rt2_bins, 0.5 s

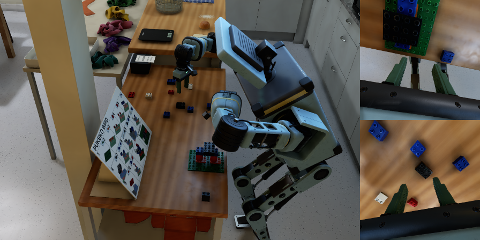R 427 -333 117, 0 -1 -100, 71 71 -1, 52. L 301 67 108, 0 1 -100, -23 -97 -1, 52. Base. Camera 656 1233 1164, -11 -77 -62, -99 13 1

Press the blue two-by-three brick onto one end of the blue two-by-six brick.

0 140 35 113 129 129 184 134 117 76 97 128 128 128 134 128 128 128
